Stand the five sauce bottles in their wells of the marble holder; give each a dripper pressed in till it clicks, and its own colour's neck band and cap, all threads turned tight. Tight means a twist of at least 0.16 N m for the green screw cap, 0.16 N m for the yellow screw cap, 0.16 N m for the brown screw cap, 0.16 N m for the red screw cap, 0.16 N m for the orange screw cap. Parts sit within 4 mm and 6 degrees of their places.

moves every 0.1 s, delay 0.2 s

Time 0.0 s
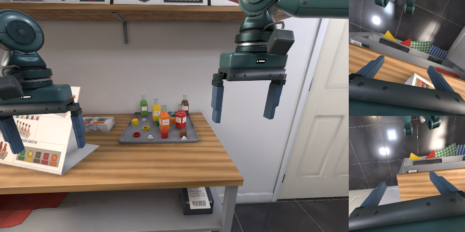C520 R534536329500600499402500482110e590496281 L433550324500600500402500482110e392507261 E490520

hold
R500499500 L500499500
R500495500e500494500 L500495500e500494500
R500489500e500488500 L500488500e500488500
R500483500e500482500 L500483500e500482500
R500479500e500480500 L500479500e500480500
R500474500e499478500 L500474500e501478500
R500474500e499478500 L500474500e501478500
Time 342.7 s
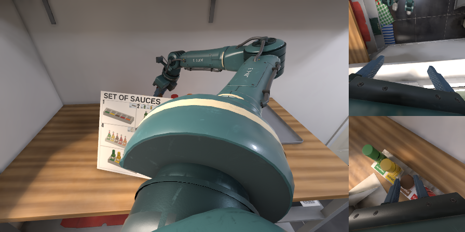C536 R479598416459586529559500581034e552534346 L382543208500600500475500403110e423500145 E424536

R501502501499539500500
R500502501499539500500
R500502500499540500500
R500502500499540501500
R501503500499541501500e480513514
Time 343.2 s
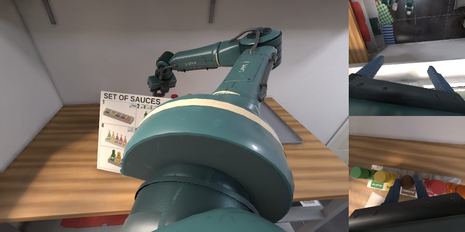C536 R479598416481586547593499538034e548529347 L382543208500600500475500403110e423500145 E424536

R501503499499541501500
R500503499499541501500
R500503499499540502500
R500503499499540502500
R500504498499540502500
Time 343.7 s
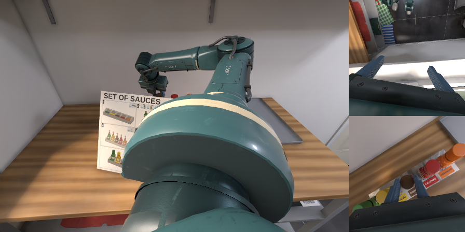C536 R480598417517586548594499467034e537535355 L382543208500600500475500403110e423500145 E424536

R500504498499541501500
R500504498499540501500
R500504498500534501500
R500505498500526501500
R500505499499515501500
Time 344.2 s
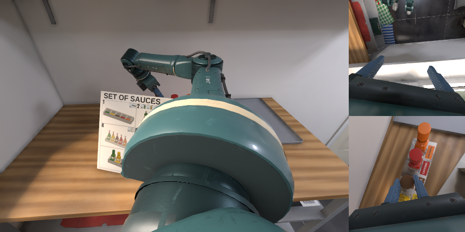C536 R481598416544586526551500414034e521546360 L382543208500600500475500403110e423500145 E424536

hold
hold
hold
R500501501500500500500
hold
hold
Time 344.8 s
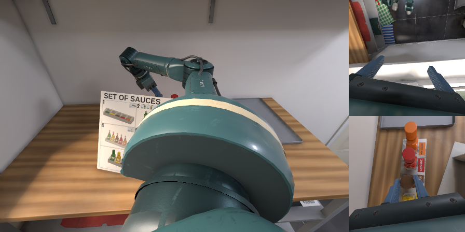C536 R481598416547586518535501406034e515550361 L382543208500600500475500403110e423500145 E424536

hold
R500500500
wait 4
R500500500500500500510
hold
hold
hold
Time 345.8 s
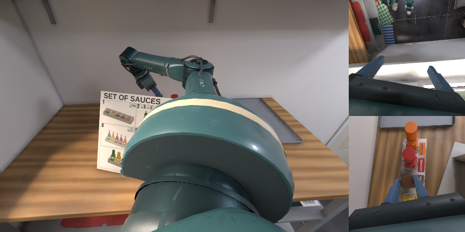C536 R481598416547586518535501406034e515550361 L382543208500600500475500403110e423500145 E424536

R500504501497489505500
R499510502492468514500
R499511501487453518500
R498506499483447518500
R497502498481447514500
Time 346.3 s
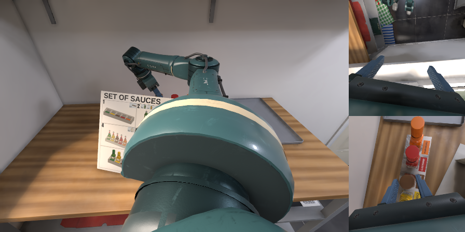C536 R481600416536591521552499415044e522546360 L382543208500600500475500403110e423500145 E424536

R498501499480448510500
R498501498482446505500
R499500499490443501500
R500500499497440500500
R500500499500439500500
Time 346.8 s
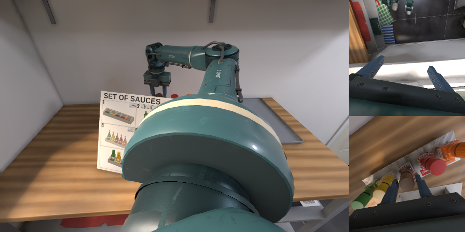C536 R480602415501600503600499492044e529540358 L382543208500600500475500403110e423500145 E424536

R500500500501439499500
R500500501501440499500
R500500500501440499500e501504501
R500500500500439500500
R500500500500439500500
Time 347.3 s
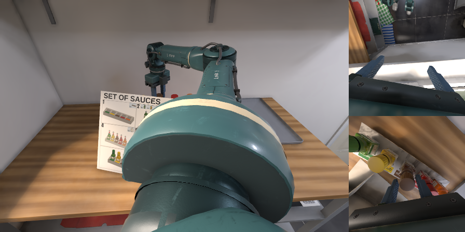C536 R480602415500600500555500583044e528540358 L382543208500600500475500403110e423500145 E424536

R501501500501440499500
R500500500501440499500
R500499500501440499500
R500500500500440500500
R500500500500440500500
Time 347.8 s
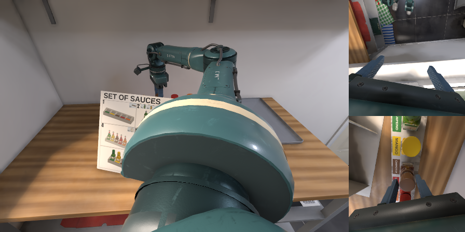C536 R480602415500600501452500588044e529541358 L382543208500600500475500403110e423500145 E424536

R500500500500439499500
R500500500501440499500
R500500500501443500500
R500500500500452500500
R500500500500465499484
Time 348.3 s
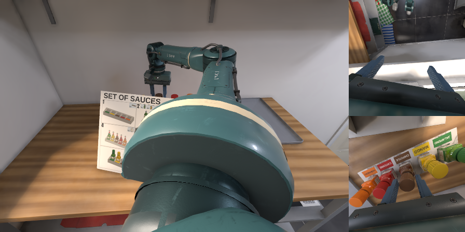C536 R480602415500600500400500499044e529541358 L382543208500600500475500403110e423500145 E424536

R500501500500483499500
R500500500500495500500
R500500500
hold
hold
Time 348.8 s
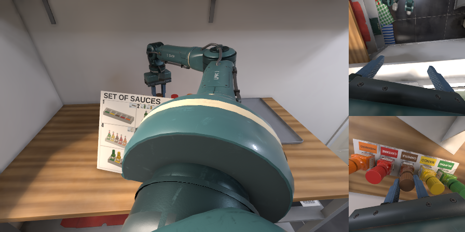C536 R480602415500600500413500450034e529541358 L382543208500600500475500403110e423500145 E424536

R500500500500509500490
R500500500500530500500
R500500500500550500500
R500500500500558501500
R500500500499559501500e501502500
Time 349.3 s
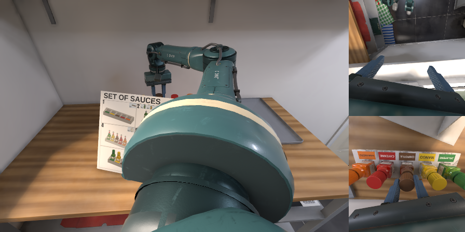C536 R480602415500600500403500476034e529541358 L382543208500600500475500403110e423500145 E424536

R500500500499559501500
R499501500499560501500
R500501499499560501500
R500501499499560501500
R500501499499560501500
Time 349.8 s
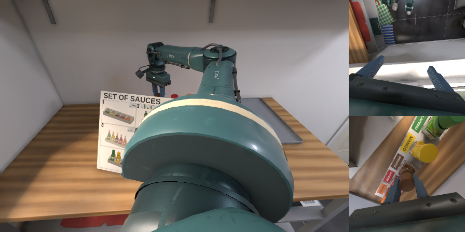C536 R480602415500600501431500573033e529541358 L382543208500600500475500403110e423500145 E424536

R499501500499560501500
R499501499499559501500
R499501499499560501500
R499501500500560501500e502503500
R500501500499559501500
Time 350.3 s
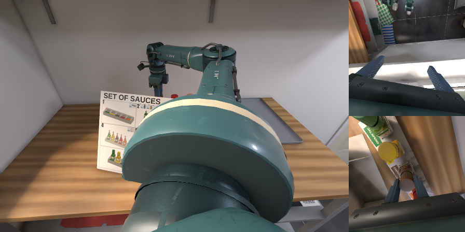C536 R480602415500600501531499595033e528541358 L382543208500600500475500403110e423500145 E424536

R500501500499559501500
R500501500500560501500
R500501500500560501500
R500501500500559501500
R500501500499560501500
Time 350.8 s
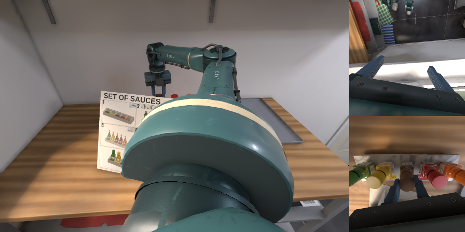C536 R480602415501600501598499519033e528541358 L382543208500600500475500403110e423500145 E424536

R499501500499560501500
R499501500500560501500
R499501500500560501500
R500501500499560501500
R500501501499559501500
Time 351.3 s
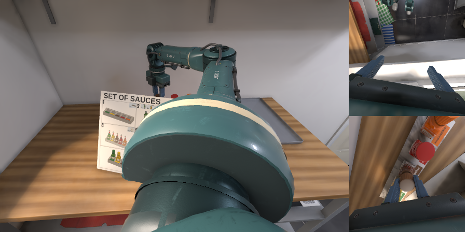C536 R480602415500600501564500424033e528541358 L382543208500600500475500403110e423500145 E424536

R500501500500559501500
R500501500500556501500
R500501500500548500500e500503501
R500500500499535500500
R500500500499518500500
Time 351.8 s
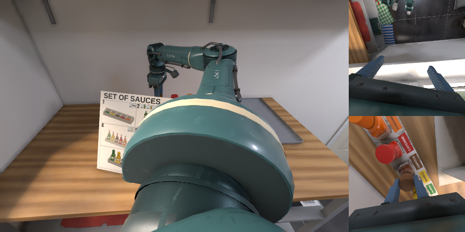C536 R480602415500600501468501405033e529540358 L382543208500600500475500403110e423500145 E424536

R500500500
hold
R500500500500500500500
R500500500500500500510
hold
hold
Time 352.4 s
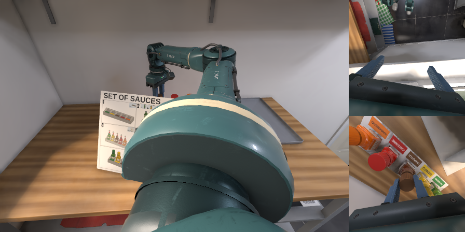C536 R480602415500600500447500415033e528541358 L382543208500600500475500403110e423500145 E424536

hold
R500500500500491500500
R500500500500469500500
R500500500501450500500
R500500500501442500500
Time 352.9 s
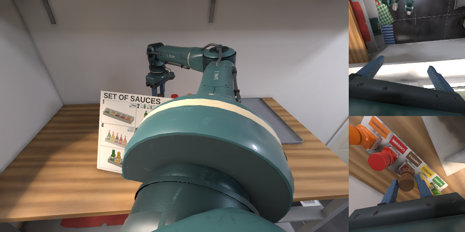C536 R480602415500600500451500413043e528541358 L382543208500600500475500403110e423500145 E424536

R500500500501441499500
R500500500501441499500
R500500500500440499500
R500500500500441499500
R500500500501441500500
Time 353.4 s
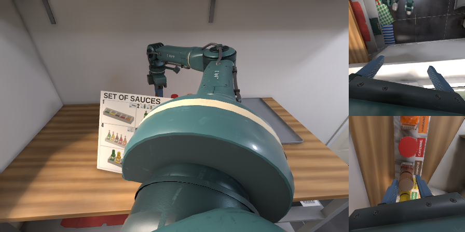C536 R480602415500600501545500411043e529541358 L382543208500600500475500403110e423500145 E424536

R500500500501440500500
R500500500501441499500
R499500500500440499500
R500500500500440500500e501504501
R500500500500440500500
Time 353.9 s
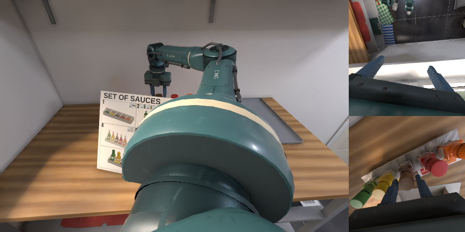C536 R480602415500600501600500496043e528540358 L382543208500600500475500403110e423500145 E424536

R500500500501441500500
R501501500501441499500
R500500500501440499500
R500500500501440500500
R500500500500440500500
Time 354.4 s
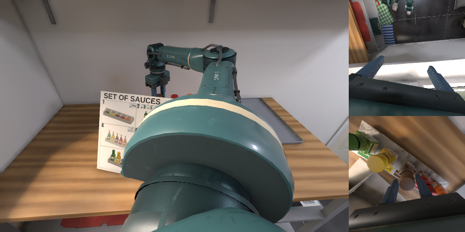C536 R480602415500600500553500585043e529541358 L382543208500600500475500403110e423500145 E424536

R500500500500440499500
R499500500500440499500
R500500500501441499500
R501500500501441500500
R500500500500441500500
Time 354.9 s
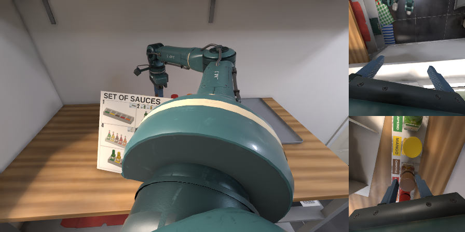C536 R480602415500600500450500587043e528541358 L382543208500600500475500403110e423500145 E424536

R500500500500440499500
R499500500501441499500
R500500500501444500500
R500500500500453500500
R500500500500465499484e500505501
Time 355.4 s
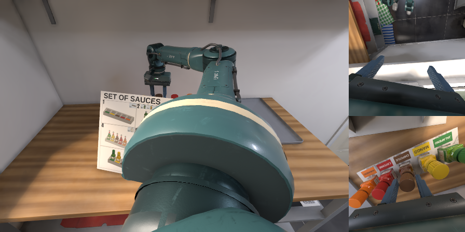C536 R480602415500600501400500499043e529541358 L382543208500600500475500403110e423500145 E424536

R500500500500482499500
R500500500500494500500
hold
R500500500500509500500
R500500500500531500500
